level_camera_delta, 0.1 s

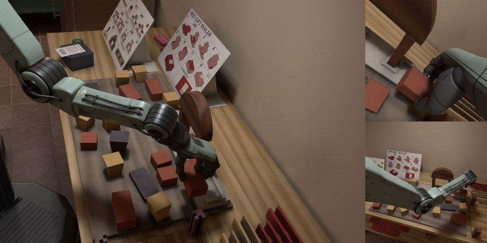R 129 798 713, 2 100 -8, 94 0 34, 49, tips 20 21 149, 31 89 150, 8 89 150, -13 51 68. Base. Camera 926, 8 64 76, 99 -12 0

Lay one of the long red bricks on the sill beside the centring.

R534515520499500499485t502528494i499485497m499486496r500499501 B500500500
